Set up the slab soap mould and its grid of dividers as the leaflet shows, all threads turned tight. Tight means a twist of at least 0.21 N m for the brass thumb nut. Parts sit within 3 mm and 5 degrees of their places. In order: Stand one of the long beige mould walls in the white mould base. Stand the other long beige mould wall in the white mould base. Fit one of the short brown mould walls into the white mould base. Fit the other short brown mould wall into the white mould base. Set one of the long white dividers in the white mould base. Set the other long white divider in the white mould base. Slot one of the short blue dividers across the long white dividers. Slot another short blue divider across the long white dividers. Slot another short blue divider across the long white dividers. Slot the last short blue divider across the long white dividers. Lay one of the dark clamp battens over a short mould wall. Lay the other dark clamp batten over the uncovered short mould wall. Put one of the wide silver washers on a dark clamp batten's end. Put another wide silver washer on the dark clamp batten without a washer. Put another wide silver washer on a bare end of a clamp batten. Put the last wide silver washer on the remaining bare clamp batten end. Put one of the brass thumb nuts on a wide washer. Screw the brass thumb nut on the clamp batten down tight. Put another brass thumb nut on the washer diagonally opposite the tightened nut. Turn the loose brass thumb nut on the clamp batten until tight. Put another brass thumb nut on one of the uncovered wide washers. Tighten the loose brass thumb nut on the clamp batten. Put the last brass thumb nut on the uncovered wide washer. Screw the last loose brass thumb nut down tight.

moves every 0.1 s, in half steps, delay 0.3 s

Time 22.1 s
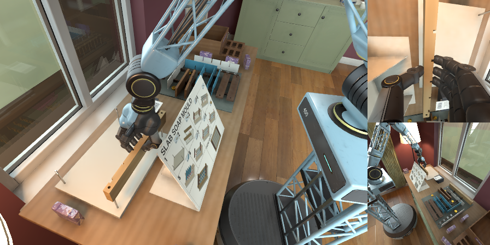C546 R477642358486599505409486538016t500478675i530517678m500518677r470518677e559484354

R502510499
R502510499
R503510501
R501510502
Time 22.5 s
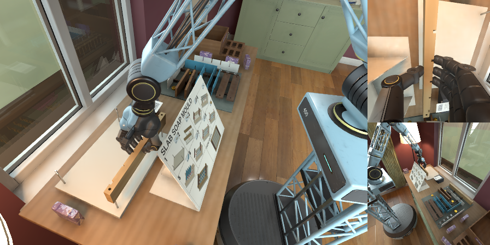C546 R476645358486599505409486538016t500478675i530517678m500518677r470518677e558485354

R500508500
R500508500t500525489i500485494
R500510500
hold
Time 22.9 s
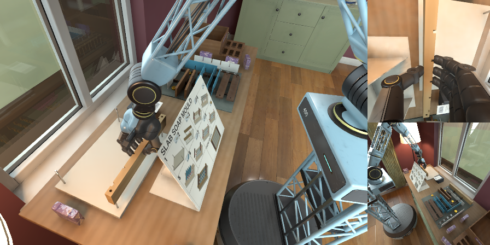C546 R477647358486599505409486538016t500478675i530517678m500518677r470518677e556486354

hold
hold
R500506500
R500518500
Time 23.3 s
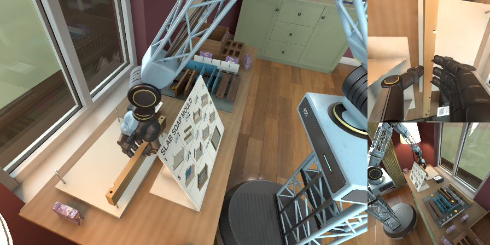C546 R477649358486599505409486538016t500478675i530517678m500518677r470518677e555487354

R500530500
R500536500
R500538500
R500540500
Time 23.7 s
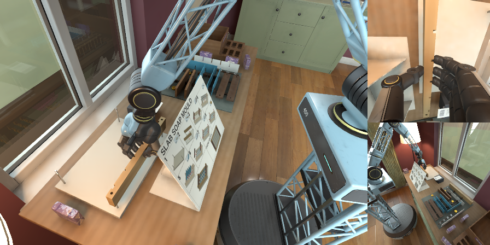C546 R477652358487599505409486538016t500478675i530517678m500518677r470518677e554488354

R500534500
R500528500
R500516500
R503508501
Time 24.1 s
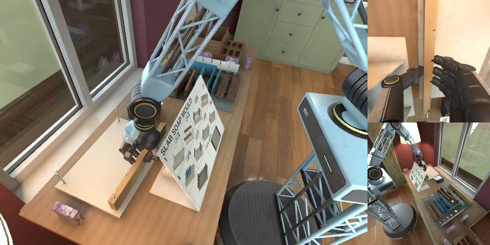C546 R477661358487599505409486538016t500478675i530517678m500518677r470518677e548495353

hold
hold
R500502500
hold
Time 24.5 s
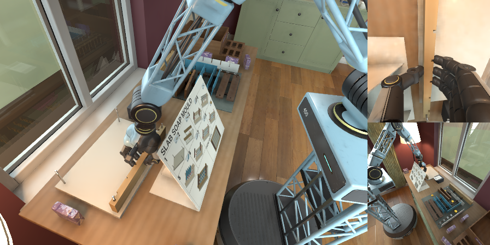C546 R477663358486599505409486538016t500478675i530517678m500518677r470518677e547496353

R500504500t500519493i500489496m500489496r500489497
Rt500507498i500496499m500496499r500496499
Rt500499500i500501500m500501500r500501500
hold
Rt500499500
R502502499t500499500i500500499m500501500r500500499
R500496500t500497500i500502500m500502500r500502500
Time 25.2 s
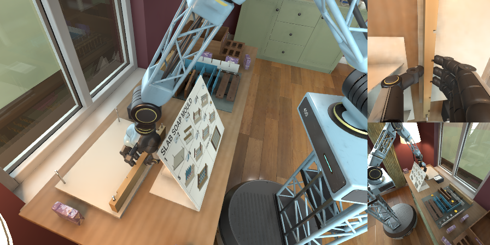C546 R476663358486599505409486538019t500477675i530519678m500519678r470519678e547496353

R500486500i500503500m500503500r500503500
R499474503i500502500m500502500r500502500
R502460513t500500499
R502454532t500501500i500503500m500502500r500501500
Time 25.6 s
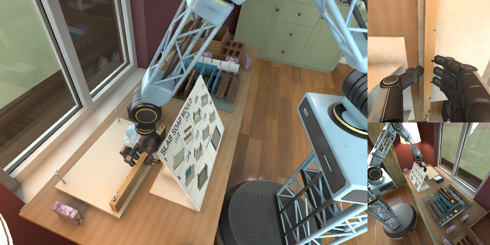C546 R476663358486599505409486538024t500474676i530521678m500521678r470521677e548496353

R504464567t500500501r500502500
R506480598
R506492612t500499500
R505498615500498500500r500501501
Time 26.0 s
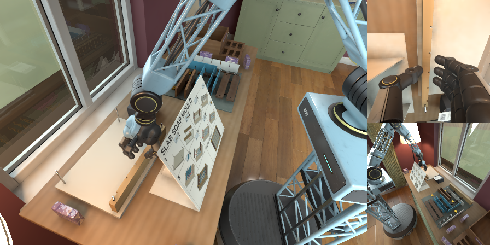C546 R477655363486599505409485538025t500474675i530523678m500523678r470522677e551491355

R507500614
R506498616
R506496616
R506498616499498498500e513510583
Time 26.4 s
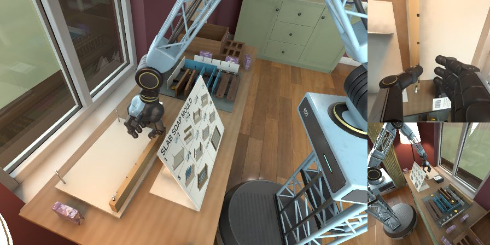C546 R478653389486599505408486537027t500473676i530524678m500524678r470525678e554490374

R506498616e514514582
R505498615e515514576
R507498614502500499500e515516572
R507498614e515518569
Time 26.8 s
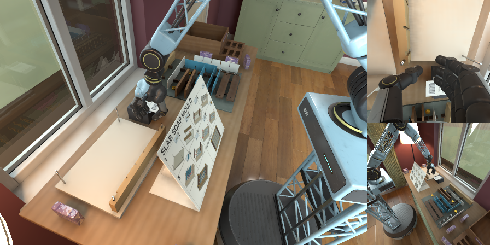C546 R479653413487599504408487536027t500473676i530524678m500524678r470525678e556492391

R505498618
R505498615500498500500
R507498614
R506498616
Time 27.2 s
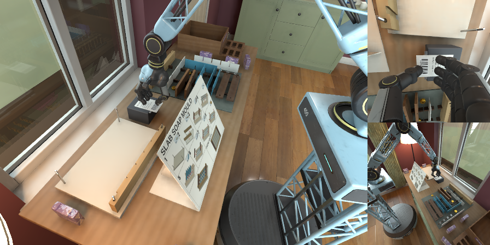C546 R480653437488599504408487536027t500473676i530524678m500524678r470525678e559496406

R506498616
R505496615
R506498612500498500500
R507498614
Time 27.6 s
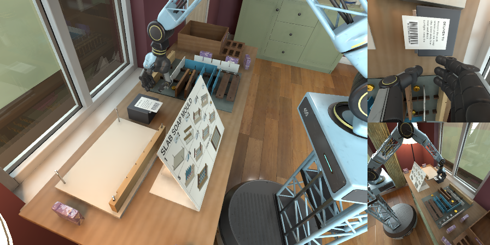C546 R481652461488599504407487535027t500473676i530524678m500524678r470525678e562502420

R508498615
R507498614
R505498615502498499500
R505498615
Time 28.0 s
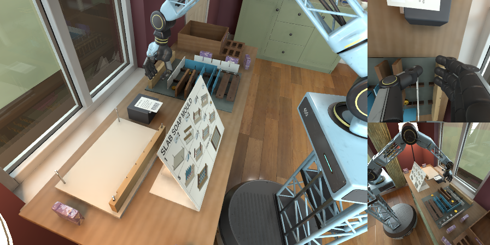C546 R482652485488599503407488534027t500473676i530524678m500524678r470525678e565511432

R505498615
R507498614
R506504609
R505510600
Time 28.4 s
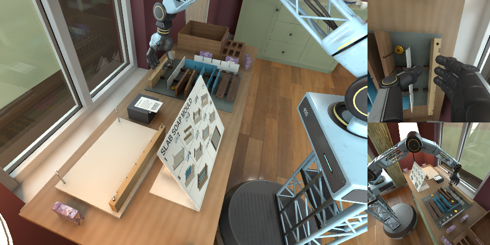C546 R483651509489599503406489533027t500473676i530524678m500524678r470525678e567523443

R503518573
R503524544
R500522517
R499514506
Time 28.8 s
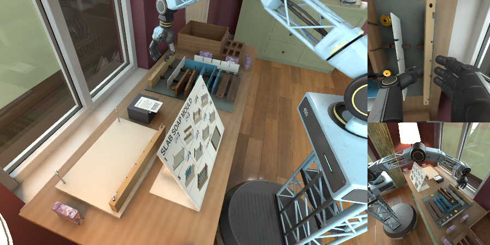C546 R484653530489599503406489533027t500473676i530524678m500524678r470525678e567540452

hold
hold
hold
hold
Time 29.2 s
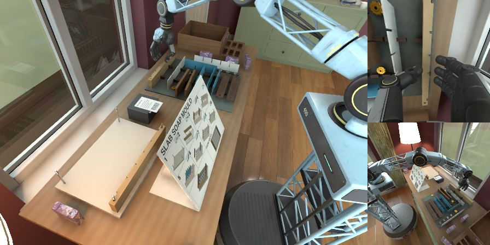C546 R484657532489599503406488533027t500473676i530524678m500524678r470525678e567544453

R502508499499498498500
R502516499499498496500
R501520497
R501518497499500498500
R503522498499500498500
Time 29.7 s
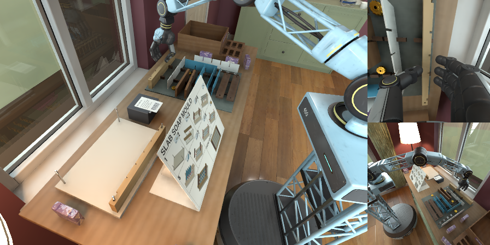C546 R484658532490599503406489532027t500473676i530524678m500524678r470525678e566546453

R502528499
R499526498
R500516500
R501510502
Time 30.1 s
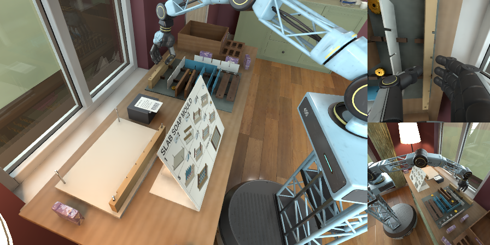C546 R484661532491600503406491532027t500473676i530524678m500524678r470525678e565548453

R500508500
hold
hold
hold
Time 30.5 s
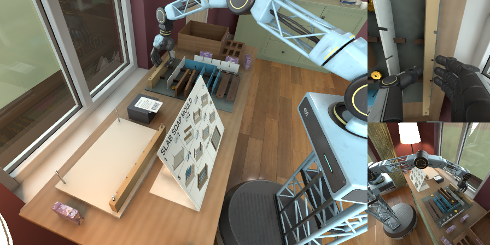C546 R484666532491600503406491532027t500473676i530524678m500524678r470525678e564551454

Rt500503500i500497500m500497500r500496500
Rt500504500i500495500m500496500r500494500
Rt500504500m500496500
Rt500504500i500495500m500496500r500495499
Rt500504500i500496500m500496500
